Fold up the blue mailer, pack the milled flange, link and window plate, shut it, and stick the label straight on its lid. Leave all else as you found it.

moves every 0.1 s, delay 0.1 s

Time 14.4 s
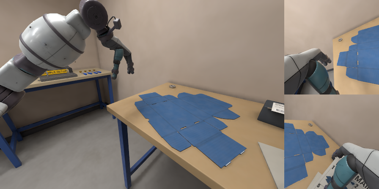C523 R596517301500600501545499589119t521487652i530630654m506630654e654512198 L477524382500600500455500411119t522514652i530370654m506370654e373534329 E527523

hold
R500499500 L500499500
R500496500e500501503 L500496500e502500501
R500492499e500501505 L500491499e504499502
R499488499e500497506 L500487499e505496502
R499484499e499492504 L500484499e505492501
R499481499e498488503 L500482499e504488500
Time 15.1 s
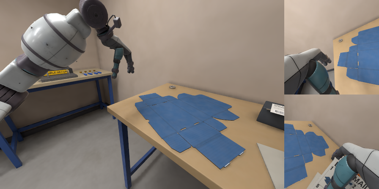C523 R597517302500600501545499589119t521487652i530630654m506630654e654514201 L477524382501600500455500411119t522514652i530370654m506370654e375536331 E527523

R500480500e498488504 L499479500e505487501
R500476501e498486505 L500475500501500500500e507485502
R500478500e498486503 L500478500e506486501
R500481500e498486501 L500482500e504485499
R500479500e498484501 L500479500e504482499
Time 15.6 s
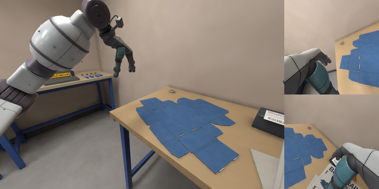C523 R598516305500600501545499589119t521487652i530630654m506630654e654517206 L479523385501600501455501411119t522514652i530370654m506370654e380539335 E527523

R500479500e498482500 L500478500e503481499
R500480500e498482500 L500479500e503482499
R500480500e498482499 L500480500e503482499
R500478500501500500500e498482500 L501478500e504482500
R500478500e498482501 L500479500e504482500
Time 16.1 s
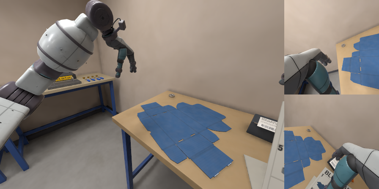C523 R600517308500600501545499589119t521487652i530630654m506630654e654520209 L480524388501600501455501411119t522514652i530370654m506370654e384541337 E527523

R500477500e498481501 L500478500e503481499
R500478500e498480501 L500477500e503480499
R500477500e498479501 L500477500e503480500
R500477500e498479501 L500476500e503480500
R500476500e498479501 L500476500e503479500
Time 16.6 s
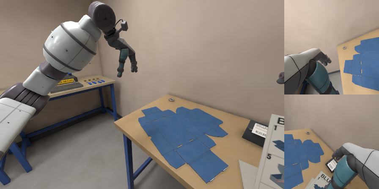C523 R601517310500600501545499589119t521487652i530630654m506630654e655523212 L481524391501600501455501411119t522514652i530370654m506370654e386544339 E527523

R500477500e498479501 L500477500e503480499
R500477500e498479500 L500477500e503480499
R500478500e498479499 L500478500e502480499
R500480500e498480499 L500480500e502481499
R500481500500500499500e498481500 L500480500e502482499
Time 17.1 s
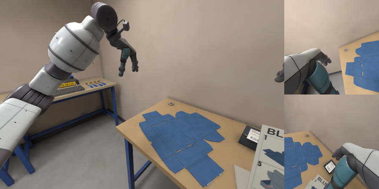C523 R602517313500600501545499589119t521487652i530630654m506630654e655524215 L482524393501600500455501411119t522514652i530370654m506370654e389545342 E527523

R500477500e498480500 L500477500e502480499
R500479499e498481499 L500479500e501481498
R500479499e498480498 L500479499e501481498
R500479500e498480498 L500479499e501481498
R499482500e498482498 L500482500e500483497
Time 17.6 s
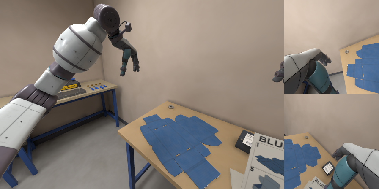C523 R604517315501600501545498589119t521487652i530630654m506630654e655524217 L484524396501600501455501411119t522514652i530370654m506370654e392546344 E527523

R499480500e498480497 L500479500e501481497
R500477500e497478496 L500477500501500500500e501479496
R500476499e497477495 L499476499e500478495
R499477499501500500500e496476494 L499476499e500477494
R499477499e496475493 L500476499e500476494
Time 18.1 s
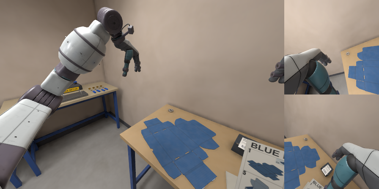C523 R606519320501600502545498589119t521487652i530630654m506630654e656525220 L486526401501600501455502411119t522514652i530370654m506370654e395547347 E527523

R500479499e495477493 L500479500e500478494
R501479500e495477494 L500480500e501479493
R501479501e494477493 L500479500e501479492
R500481500e493477492 L501481500e501479491
R500486500e493479490 L501486500e500481490
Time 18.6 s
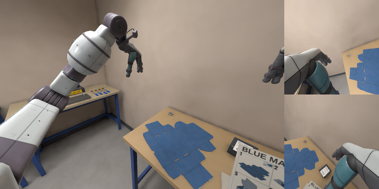C523 R609521327501600502545498589119t521487652i530630654m506630654e657528225 L490528408501600501455501411119t522514652i530370654m506370654e399551351 E527523

R501490501499500500500e493482490 L500490501500500500500e500484489
R501494502e494489494 L500494502e502491492
R501499503 L501499503499500500500e504498497
R501505503 L502505503e505504501
R501501502500500500500 L501501502
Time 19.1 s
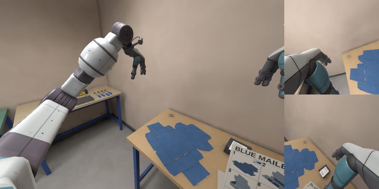C523 R615527337501600501545499589119t521487652i530630654m506630654e659531231 L495534418501600500455500411119t522514652i530370654m506370654e405555356 E527523

R500496500 L500496500
hold
R498497497500500500500
E498501
R500499500 E483506
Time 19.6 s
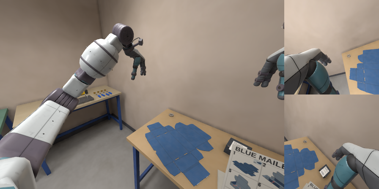C523 R614528337500600500545500589119t521487652i530630654m506630654e658531231 L495535418501600500455500411119t522514652i530370654m506370654e405555356 E527523

E454517
E419529
E388541
E370547
E366549
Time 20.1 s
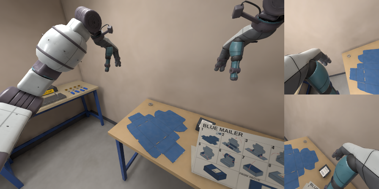C529 R580526365500600500519500598119t521487652i530630654m506630654e651529273 L443533410501600500481500402119t522514652i530370654m506370654e374553325 E511529

E379544
E405535
E442521
hold
hold
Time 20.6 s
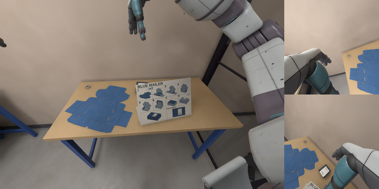C541 R490521388500600500461500592119t521487652i530630654m506630654e600524352 L352528348500600500539500408119t522514652i530370654m506370654e341548240 E477541

hold
hold
hold
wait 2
B500501500
B500504499
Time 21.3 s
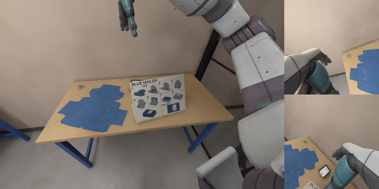C542 R485521387500600501457500590119t521487652i530630654m506630654e596524356 L347528343500600500542500409119t522514652i530370654m506370654e341548235 E475542

B500507497
B499510496
B499512496
B499515495
B500517494
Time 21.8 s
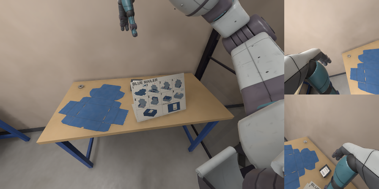C542 R485521387500600500457500590119t521487652i530630654m506630654e596524356 L347528343500600500542500409119t522514652i530370654m506370654e341548235 E475542

B499520493
B499523492
B499525492
B499527491
B499529490
